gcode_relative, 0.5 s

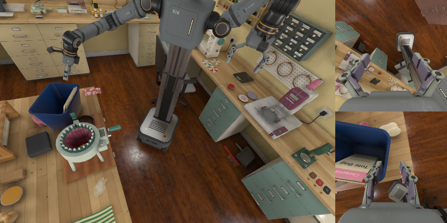R 492 -542 1089, 25 -27 -93, -86 -50 -8, 48. L 402 337 1443, 0 0 -100, 0 -100 0, 106. Camera 1027 166 1756, -64 -7 -77, -32 93 18

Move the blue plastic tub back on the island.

T1 G91 G1 X10.5 Y3.8 Z-6.3 A6.1 B-2.1 C-5.0 S48.0
